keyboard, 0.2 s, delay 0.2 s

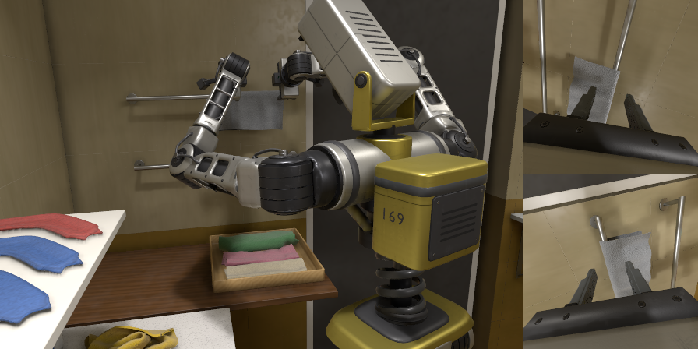R 59 2 1217, -20 26 94, 5 96 -26, 51. L -109 0 1187, -21 26 94, -5 -97 26, 51. Base. Camera 571, -1 23 97, 100 3 0

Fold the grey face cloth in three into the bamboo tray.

R> a3 f2 w17 L> a2 f3 w17
